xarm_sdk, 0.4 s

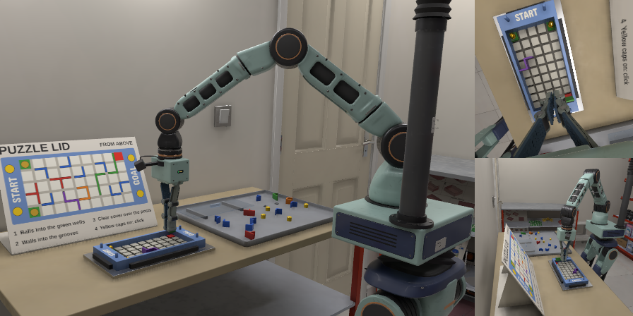R 476 373 70, 1 -1 -100, 100 0 1, 3. Base. Camera -516 1041 459, 73 -67 -17, -67 -74 3
arm.set_servo_cartesian([475.9, 373.4, 70.3, 179.6, 0.7, 90.0])
arm.set_gripper_position(17)
base.move(0.0, 0.0, 0.0)

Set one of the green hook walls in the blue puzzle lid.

arm.set_servo_cartesian([476.2, 372.3, 67.2, 179.6, 0.7, 89.9])
arm.set_gripper_position(0)
base.move(-0.2, 0.0, 0.0)
